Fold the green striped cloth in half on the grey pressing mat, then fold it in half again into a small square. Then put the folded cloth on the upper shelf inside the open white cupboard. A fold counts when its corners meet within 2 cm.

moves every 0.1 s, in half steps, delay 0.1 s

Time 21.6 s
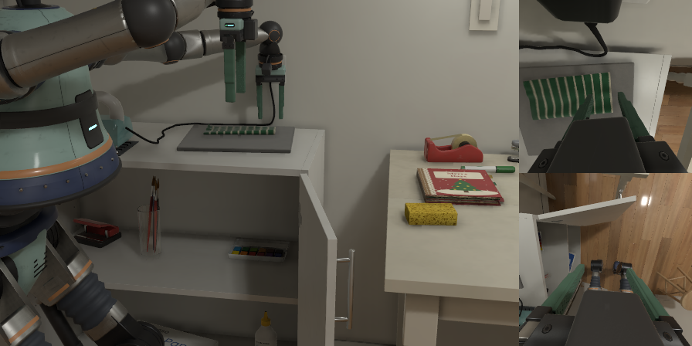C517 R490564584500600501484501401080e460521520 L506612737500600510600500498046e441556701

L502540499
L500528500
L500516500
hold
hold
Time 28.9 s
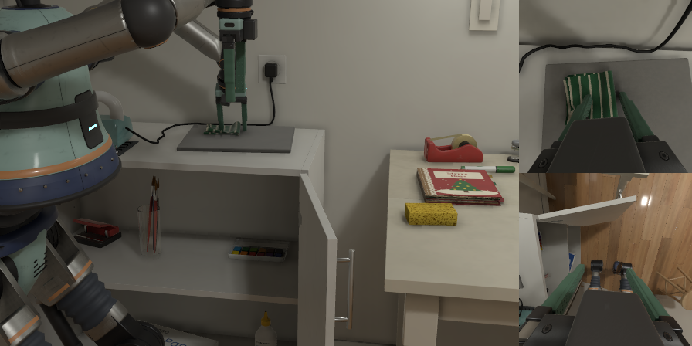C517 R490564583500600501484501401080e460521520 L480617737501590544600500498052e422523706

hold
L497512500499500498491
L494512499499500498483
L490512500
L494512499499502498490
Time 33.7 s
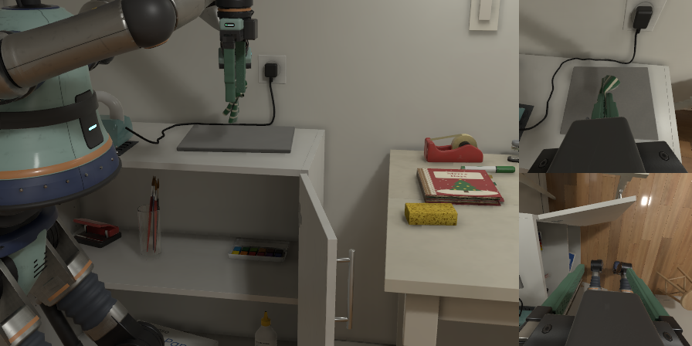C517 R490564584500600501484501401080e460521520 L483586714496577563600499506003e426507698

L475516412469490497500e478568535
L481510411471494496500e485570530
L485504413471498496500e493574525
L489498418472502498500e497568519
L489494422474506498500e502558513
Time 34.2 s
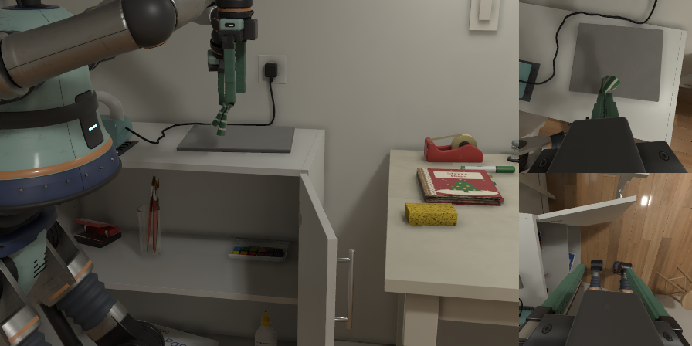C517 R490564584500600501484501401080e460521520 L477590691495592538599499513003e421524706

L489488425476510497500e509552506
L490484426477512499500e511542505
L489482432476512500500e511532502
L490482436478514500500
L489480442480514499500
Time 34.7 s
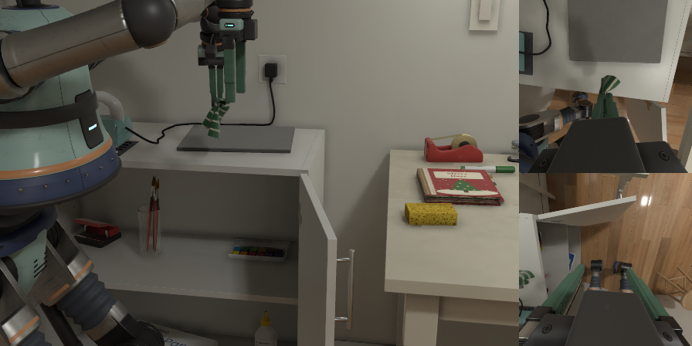C517 R490564584500600501483500401080e460521520 L474586670499599516600500504003e423537708

L487480450481514501500
L490482461486512500500
L491486470490510502500
L493490480494508502500
hold
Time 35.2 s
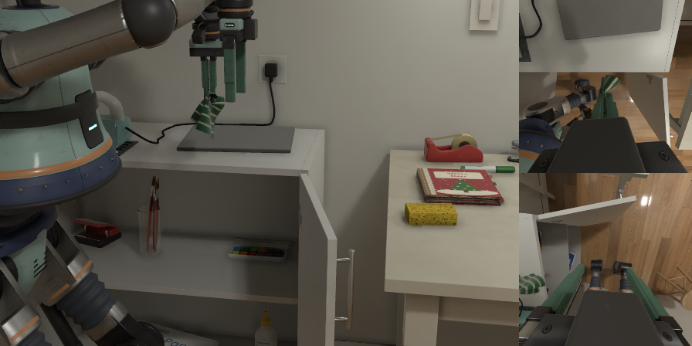C517 R490564584500600501483500401080e460521520 L471581658500600501600500492003e425540708

hold
hold
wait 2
L504522492502502499500
L512548482503506498500
L518572473507510495500e539540490
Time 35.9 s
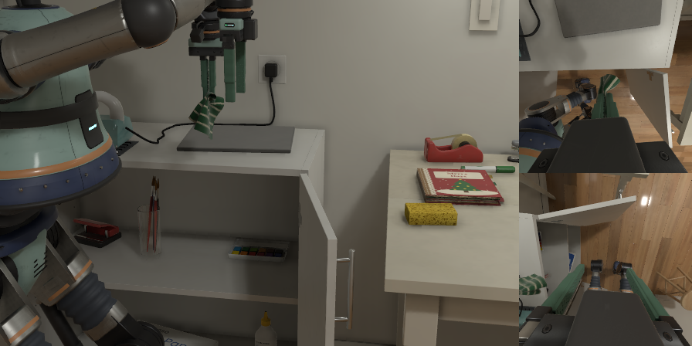C517 R490564584500600501484501401080e460521520 L472584656500600501599500489003e428544707

L520586466511512495500e549554483
L524590461511514495500
L524594461511514495500
L525594463510512493500
L524594464510512493500
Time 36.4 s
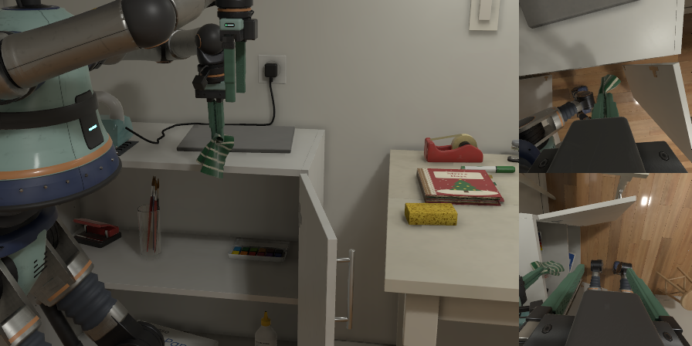C517 R490564584500600501483500401080e460521520 L477606647504599510598499479003e440557702

L524594464511512495500
L525594463511514495500
L525594463510514493500
L524594461510512493500
L524594461511512495500
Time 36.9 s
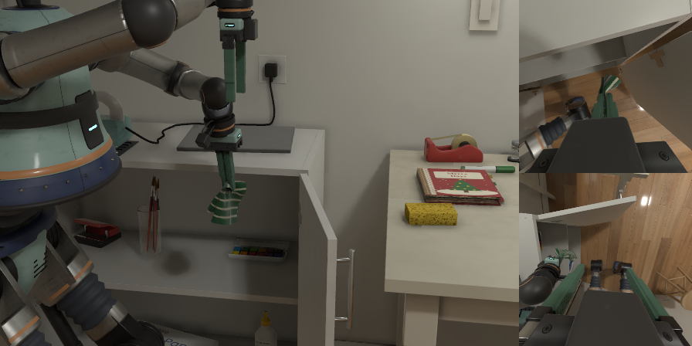C517 R490564584500600500484500401080e460521520 L484632637510597520594497467003e448576690

L525592463509514496500
L524594464509514496500e514542446
L525596463510514493500e513540442
L527594462510512493500e512540438
L525594463511512495500e509540433
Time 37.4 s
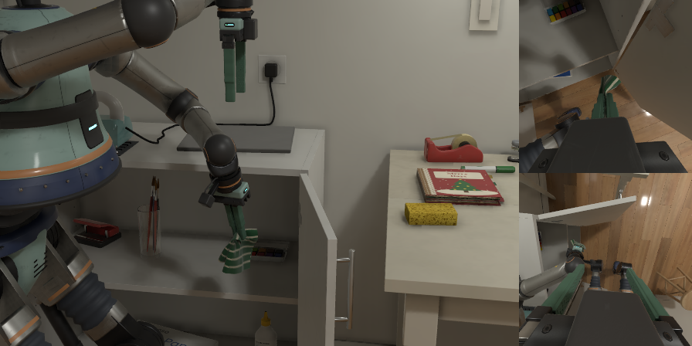C517 R490564584500600501484500401080e460521520 L491658627517594529589498455003e452589675

L525594463511514495500e507536429
L524594461509514496500e503534424
L522580465507512495500e502528430
L518568473507510495500e500522437
L513552481505506497500
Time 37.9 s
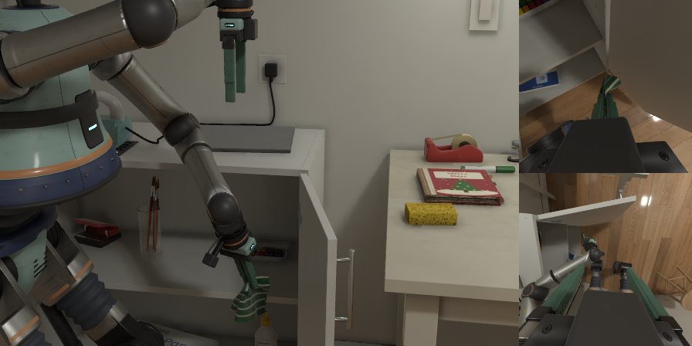C517 R490564584500600500484500401080e460521520 L498685617525590536583499444003e454600651

L509536484503504498500
L506520491
L500506497500502500500
L500500500
hold
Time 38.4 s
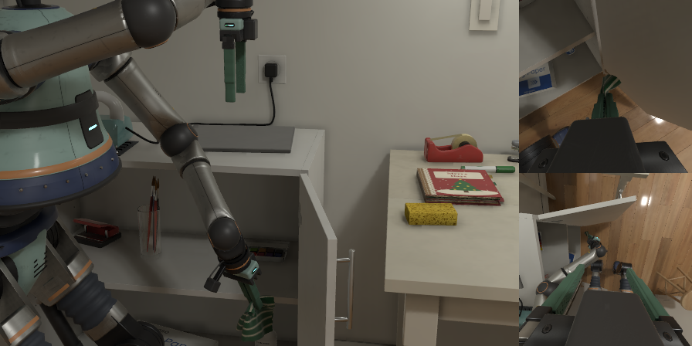C517 R490564584500600501484500401080e460521520 L499691614527589537581500442003e454602645

hold
hold
L498500497
L495500489502504499500
L488502479503508498500e482514488
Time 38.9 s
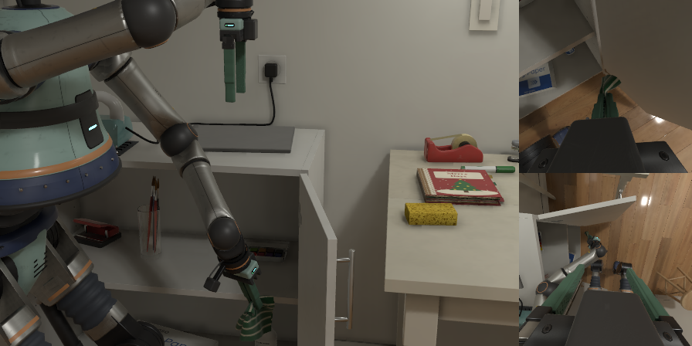C517 R490564584500600501484501401080e460521520 L499691614527589538581500441003e453602645

L484502470503510498500e469524480
L480500465504510495500e460528474
L481498467505510494500e454530473
L483494473505512494500e447532476
L489488488505510494500e440530484
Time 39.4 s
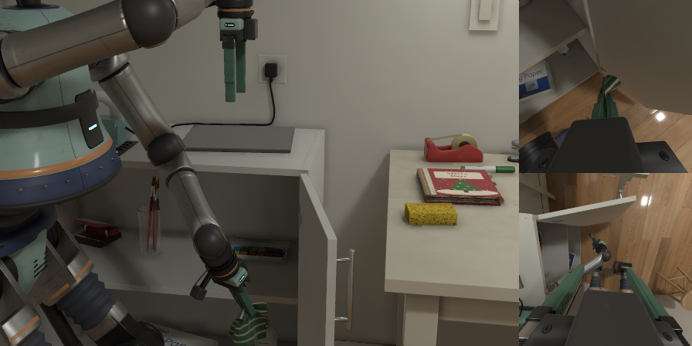C517 R490564584500600501483501401080e460521520 L495692606533587538576500435003e445608640

L494486509507506493500e435526491
L500486534509504491500e431524502
L501484558509502491500e427522514
L498484577507498493500e426518523
L495486594507496493500e425512528
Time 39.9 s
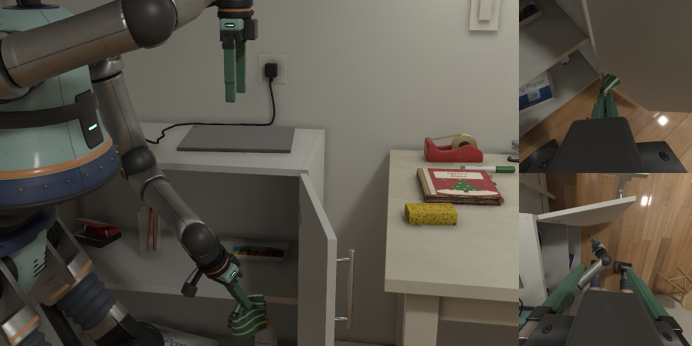C517 R490564584500600501484501401080e460521520 L493688611539582541572500430003e428615639

L493486605507496493500e424506531
L488484608505494494500e427502532
L482484603507494495500e433498527
L479484595507496495500e440494525
L481484584505496497500e449492521
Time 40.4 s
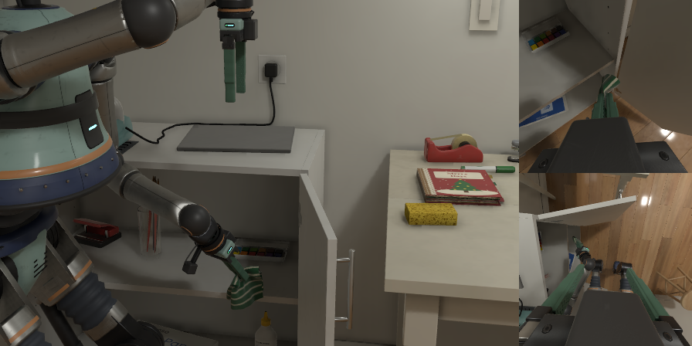C517 R490564584500600501483501401080e460521520 L489684641541578547575500434003e404616649

L482486569503496498500e458492517
L486488549503496498500e469494512
L490492531e480496507
L496496515
hold
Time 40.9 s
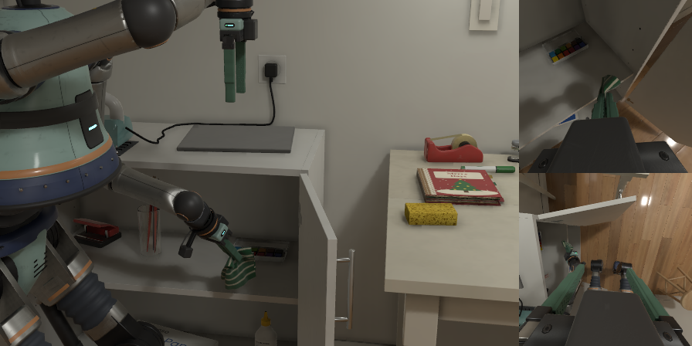C517 R490564584500600501484501401080e460521520 L485681654541576550577500436003e398615652

hold
hold
hold
hold
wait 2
L483500517502492499500
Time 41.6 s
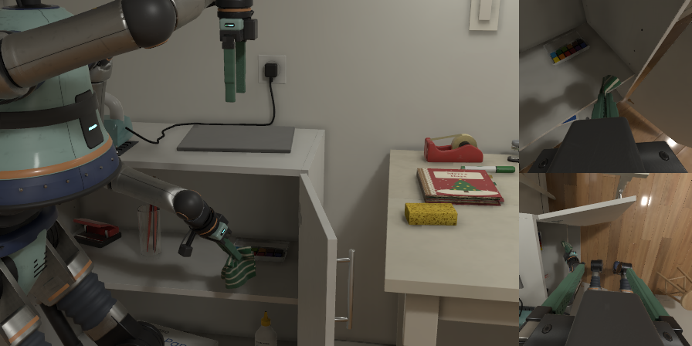C517 R490564584500600501484501401080e460521520 L485681655541576550577500436003e397614652

L464498535503482498500
L445498551505474497500
L433496564508468497500
L426496569509464499500
L426496569509462499500e468490500
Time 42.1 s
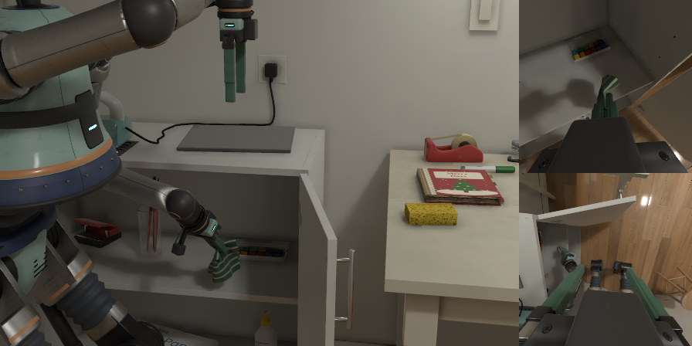C517 R490564584500600501484501401080e460521520 L472680667531573561589501454003e388612651

L424496570510462498500e470490502
L425496567509464496500e471490501
L425496564508464497500
L433498561508466497500
L450514554506470498500
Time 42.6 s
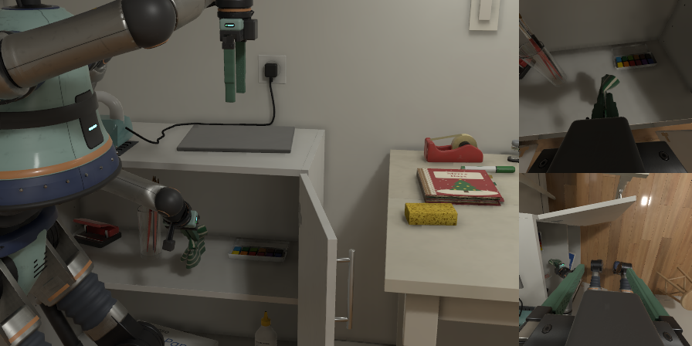C517 R490564584500600501483501401080e460521520 L454679683512568573599501483003e382610652

L473532541504478499500
L508554521503488500500
L536572506
L555576498
L559570498
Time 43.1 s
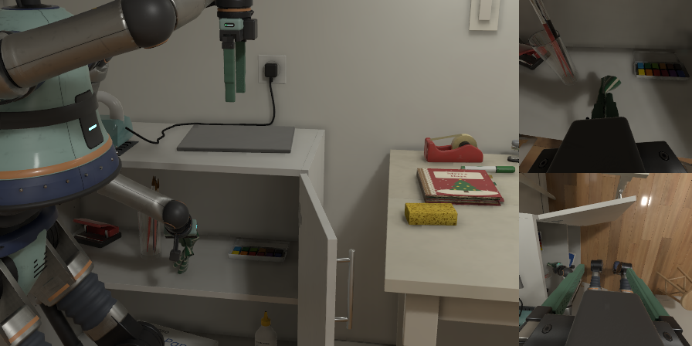C517 R490564584500600501484501401080e460521520 L450690693500564577600500500003e390613649

L560558499
L553542499
L543530499
L532520500
L517510500
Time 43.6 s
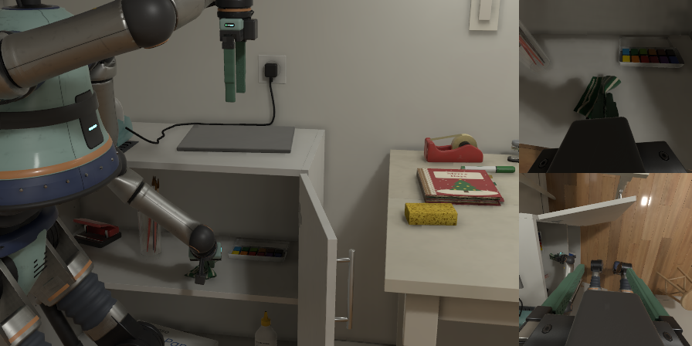C517 R490564584500600501484501401080e460521520 L465704693500564577600500500003e413617646

L504502499
hold
hold
L500500500
L500500500500498500537
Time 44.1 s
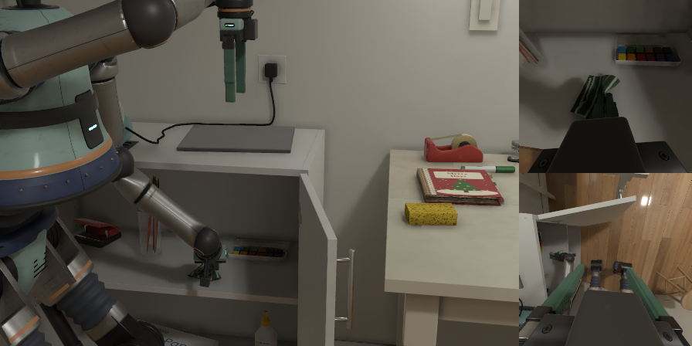C517 R490564584500600501483501401080e460521520 L467705693500564576600500500003e416616646

L507500500
L514500500
L517498500
L516496501
L513494501
